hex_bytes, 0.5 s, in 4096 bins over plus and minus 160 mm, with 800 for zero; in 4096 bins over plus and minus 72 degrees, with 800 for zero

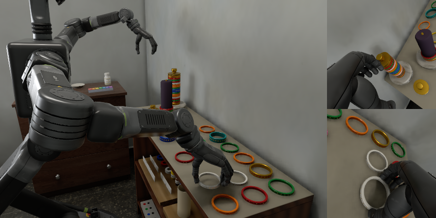R 135 445 611, 0 100 1, 100 0 9, 64, tips 15 8 125, 21 88 125, 4 86 125, -13 81 122, -28 83 109. L -102 143 1358, 0 100 0, -98 0 18, 67, tips 15 -6 124, 21 -88 125, 4 -88 125, -13 -88 121, -27 -90 108. Base. Camera 475, 0 34 94, 100 1 0

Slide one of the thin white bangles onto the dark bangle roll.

C7476854F7FE80079B7D17F47D680A80681980780780680D8008008008008008007FF8097FE8008008004CC800800800800800800800800800800800800800800800800800800
